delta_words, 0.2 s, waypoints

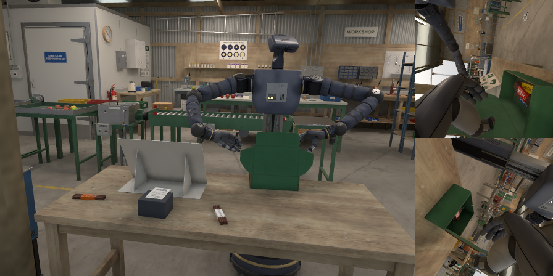R 154 409 1506, 78 36 -50, 49 12 86, 40, tips 15 19 125, 21 75 125, 4 74 125, -13 75 122, -27 77 109. L 515 413 1556, -60 67 -44, 76 30 -58, 38, tips 15 -20 124, 21 -73 125, 4 -74 125, -12 -74 121, -28 -76 110. Base. Camera 611, 0 23 97, 100 -2 0

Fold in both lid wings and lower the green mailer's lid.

R right 1 down 2 away 1 tipnear 1 ccw 2 tipright 1 close 1t500500500i500501500m500501500r500501500l500500500 L right 9 up 3 near 10 tipnear 5 cw 6 tipleft 1 close 1t500500500i500501500m500500500r500500500l500500500 B500500500
